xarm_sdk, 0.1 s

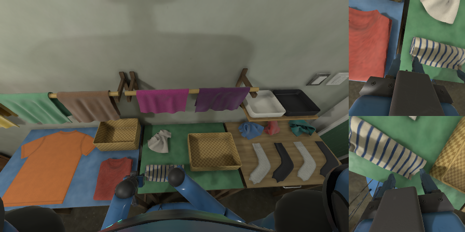R 326 -22 867, 32 0 -95, 59 -78 20, 68. L 320 187 874, 46 -1 -89, 0 -100 0, 34. Base. Head -3 52. Camera 105 -4 1684, 62 -3 -78, -5 -100 0
right.set_servo_cartesian([325.6, -21.7, 866.6, 168.1, -14.1, 40.0])
right.set_gripper_position(616)
left.set_servo_cartesian([319.8, 187.2, 873.8, 179.7, -27.2, -0.1])
left.set_gripper_position(306)
base.move(0.0, 0.0, 0.0)
head.move(-3.0, 51.6)

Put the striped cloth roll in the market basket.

right.set_servo_cartesian([332.1, -13.0, 867.5, 168.2, -10.6, 47.3])
right.set_gripper_position(634)
left.set_servo_cartesian([325.9, 193.9, 877.6, 179.7, -26.0, -0.1])
base.move(-0.1, 0.0, 0.0)
